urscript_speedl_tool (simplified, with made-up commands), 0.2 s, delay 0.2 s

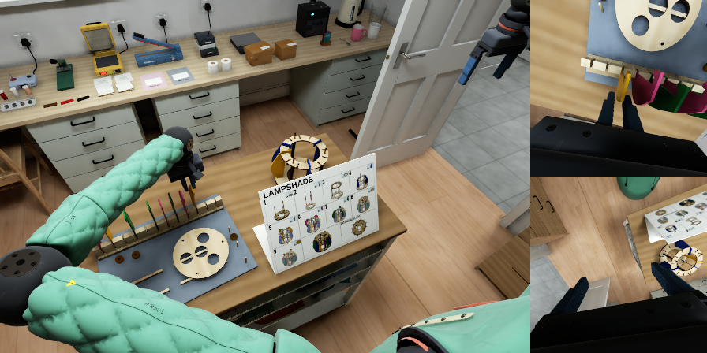R 601 434 745, 0 100 0, -95 0 -31, 110. L -231 822 653, 1 100 1, -88 1 -48, 15. Base. Camera 970, 2 76 65, 100 -3 0

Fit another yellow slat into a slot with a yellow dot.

right: speedl(in_tool([0.000, 0.000, 0.000, 0.00, 0.00, 0.00]), a=5)
right: rq_move(0)
left: speedl(in_tool([-0.001, 0.001, 0.012, 0.00, 0.00, 0.00]), a=5)
left: rq_move(220)
set_base([0.000, 0.000, 0.00])
